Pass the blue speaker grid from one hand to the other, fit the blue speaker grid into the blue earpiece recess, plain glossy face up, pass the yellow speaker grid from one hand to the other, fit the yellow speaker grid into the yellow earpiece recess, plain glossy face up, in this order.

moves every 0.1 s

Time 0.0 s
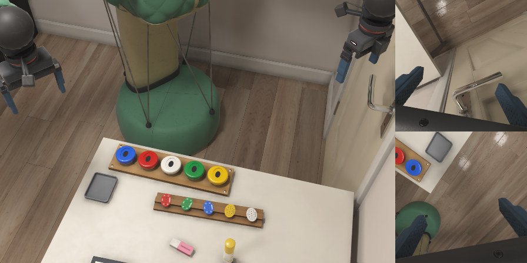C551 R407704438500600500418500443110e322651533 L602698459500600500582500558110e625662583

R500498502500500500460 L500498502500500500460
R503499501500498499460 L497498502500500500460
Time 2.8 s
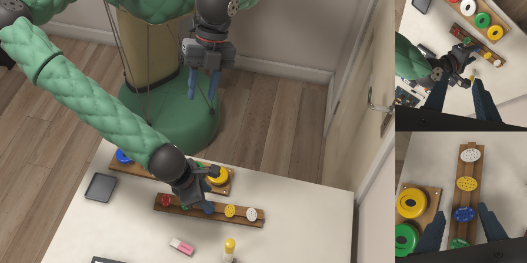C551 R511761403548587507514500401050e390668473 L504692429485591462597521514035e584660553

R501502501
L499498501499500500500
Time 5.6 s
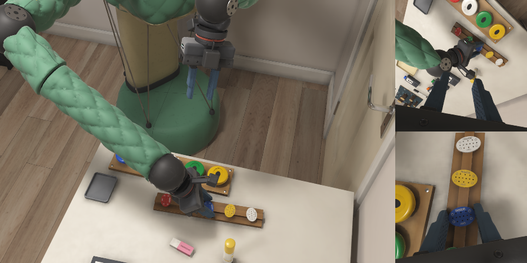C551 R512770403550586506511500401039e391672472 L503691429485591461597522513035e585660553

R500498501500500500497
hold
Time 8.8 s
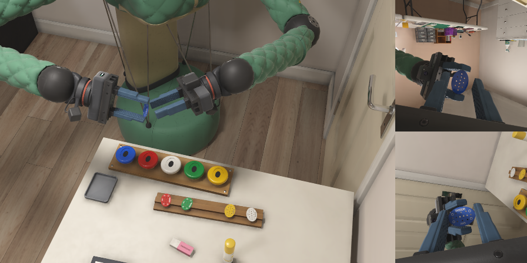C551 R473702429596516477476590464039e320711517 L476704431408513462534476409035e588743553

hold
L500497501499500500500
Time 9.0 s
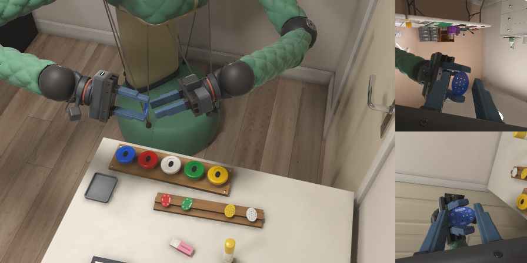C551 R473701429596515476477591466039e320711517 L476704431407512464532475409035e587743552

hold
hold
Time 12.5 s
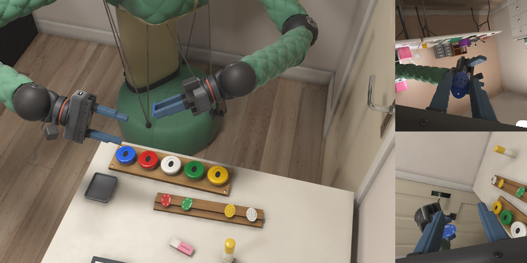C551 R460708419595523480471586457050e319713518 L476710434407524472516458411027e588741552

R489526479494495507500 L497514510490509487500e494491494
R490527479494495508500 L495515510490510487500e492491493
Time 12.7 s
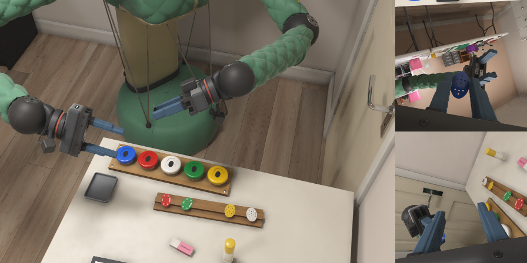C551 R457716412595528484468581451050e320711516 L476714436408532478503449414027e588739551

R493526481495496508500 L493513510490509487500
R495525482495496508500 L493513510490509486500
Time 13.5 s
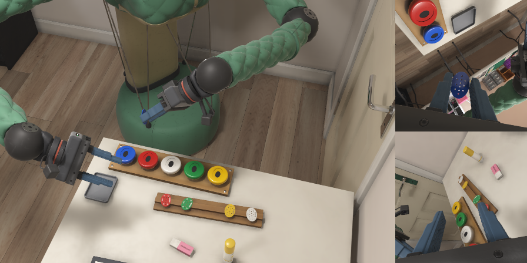C551 R455729403590542489461569439050e326699509 L469727443421560487460434436027e585730548

L491513508491509487500e490484492
L492513508490509486500
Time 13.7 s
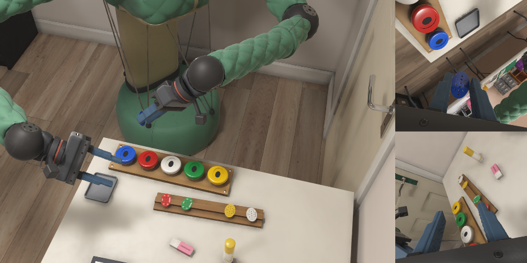C551 R455729403590542489461569439050e326699509 L466731445428568488447434446027e584726547

L492513508490509486500
L491513508490509487500
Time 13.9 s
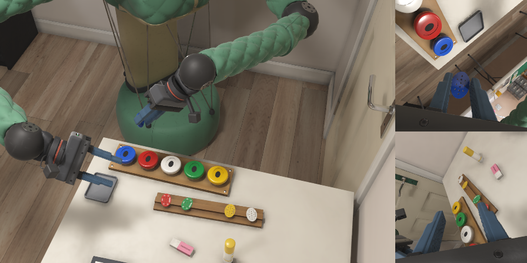C551 R455729403590542489461569439050e326699509 L465733446432573488440436453027e583723546

L490514508490509487500
R500498502 L490514507490509487500
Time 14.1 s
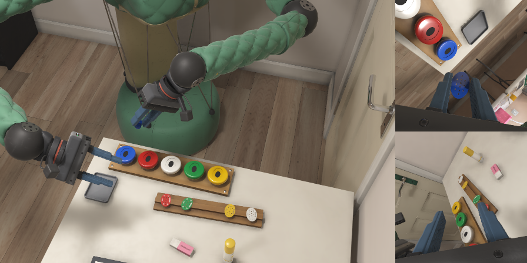C551 R455729403590542489461569439050e326699509 L463737447439578486431439462027e582721545

L491513507491509487500
L492513507490509487500
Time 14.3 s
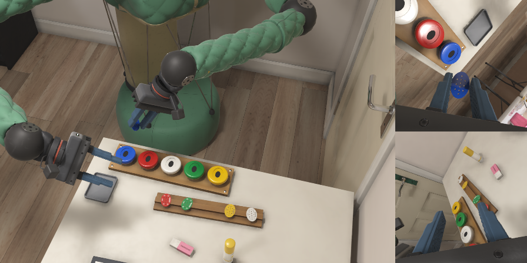C551 R455729403590542489461569439050e327699509 L461741449447584484421445474027e580718544

L492514507490510486500e488486494
L492514506490509486500
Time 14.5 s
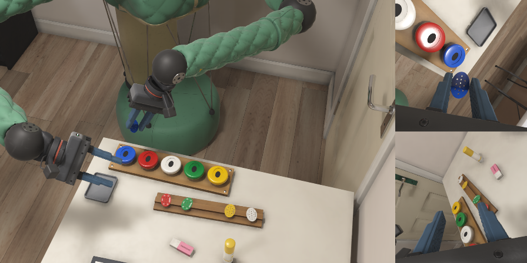C551 R455729403590542489461569439050e327699509 L459744450455587481414452484027e579715543

L491514506490509486500
L492515506490509487500
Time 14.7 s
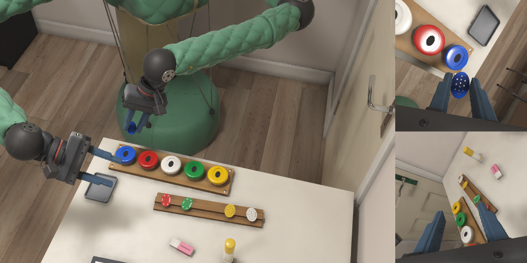C551 R455729403590542489461569439050e327699509 L457748451462590477409460493027e577712542

L494515505490509487500
L494515505491509487500
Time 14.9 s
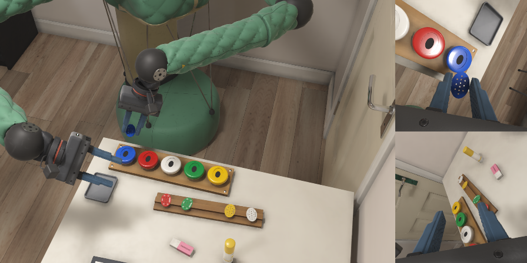C551 R455729403590542489461569439050e327699509 L456751452469591473405468502027e576709541

L494514505490510486500
L496513504490510486500
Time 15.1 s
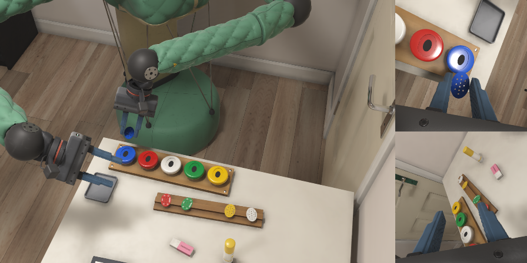C551 R455729403590542489461569439050e327699509 L454755452476592468403479511027e573707540

L498511503490509487500e487489495
L499508502490509488500e488486496
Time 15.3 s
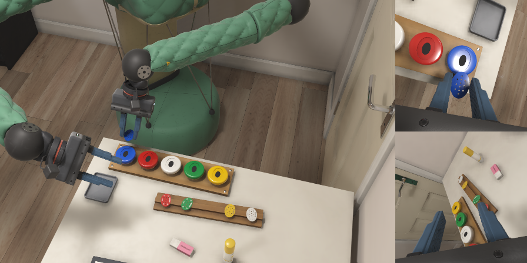C551 R455729403590542489461569439050e327699509 L454757453481591464402487517027e572704540

L500505502492507490500e488489496
L500503502495505492500e490496497
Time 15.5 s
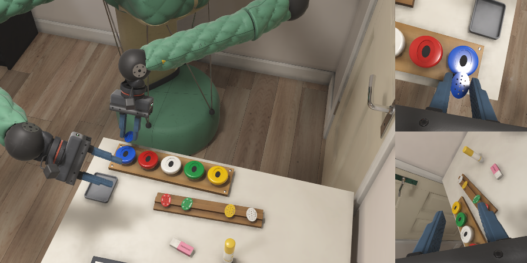C551 R455729403590542489461569439050e327700509 L454759453487590459403497524027e571700539

L500499501497503496500
hold
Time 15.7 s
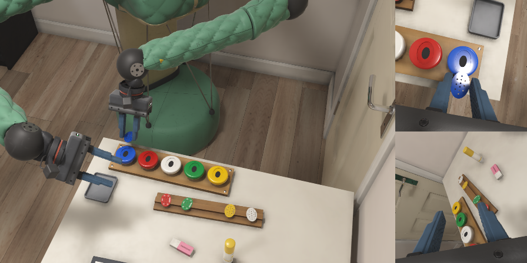C551 R455729403590542489461569439050e327699509 L454759453488590457404500526027e570699539

hold
hold
hold
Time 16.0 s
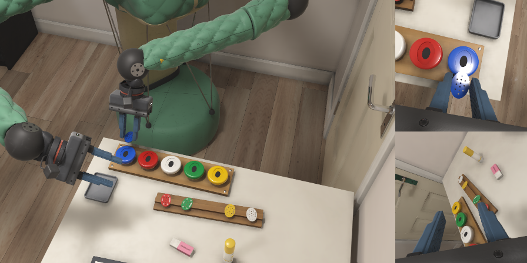C551 R455729403590542489461569439050e327699509 L454759453488590457403500526027e570699539

hold
R499497503
hold
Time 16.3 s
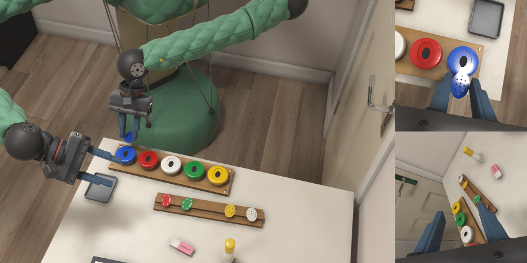C551 R454729403590542489461569439050e326699509 L454759453488590457403500526027e570699539

hold
hold
L499500497
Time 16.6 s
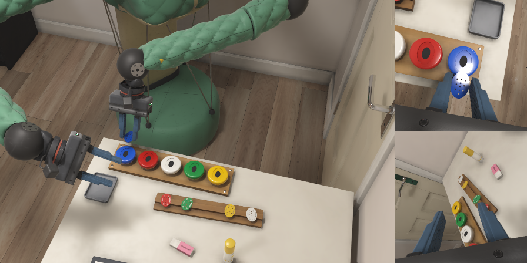C551 R455729403590542489461569439050e326699509 L454759453488590457403500526027e570699539

L497501492
L496503488
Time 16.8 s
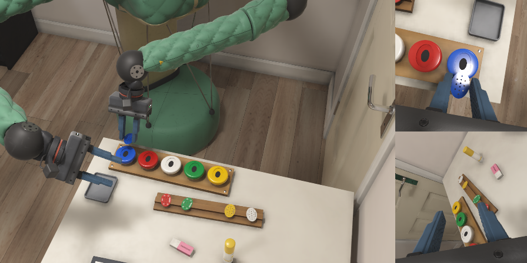C551 R455729403590542489461569439050e326699509 L453760451488590457403500526027e568700539

L496504485
L496505486
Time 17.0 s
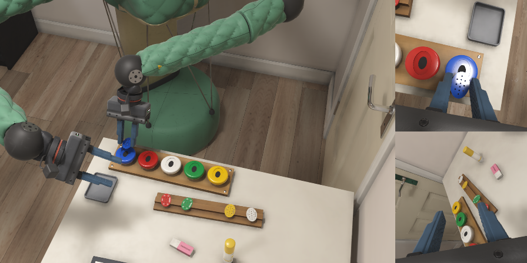C551 R454729403590542489461569439050e326699509 L453760448488590458403500526027e566701538

L497506489
L498506493
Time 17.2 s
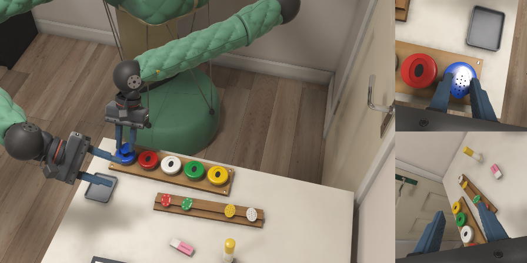C551 R454729403590542489461569439050e326699509 L452763444488590458403500526027e564702537

L499505496
L499503499
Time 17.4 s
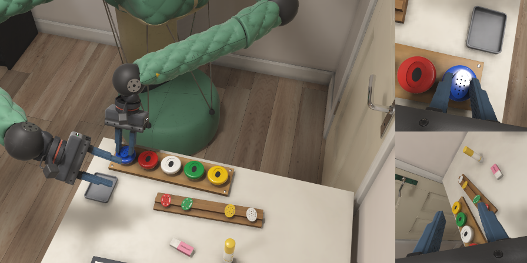C551 R455729403590542489461569439050e326699509 L451764443488590457403500526027e563703537

L500502501500500500510
L500500502500500500506
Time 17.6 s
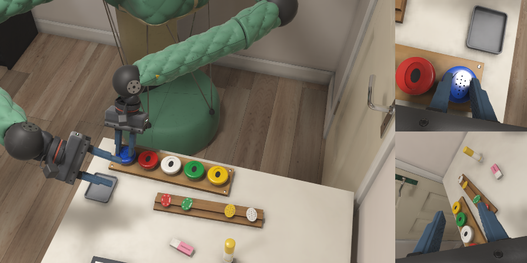C551 R455729403590542489461569439050e326700509 L451765443488590457403500526027e563704537

hold
hold
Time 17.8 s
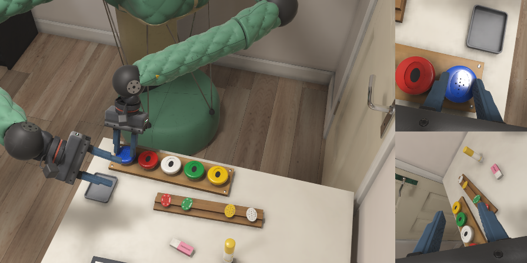C551 R454729403590542489461569439050e326700509 L451765443488590457403500526037e563704537

hold
hold
L500498501
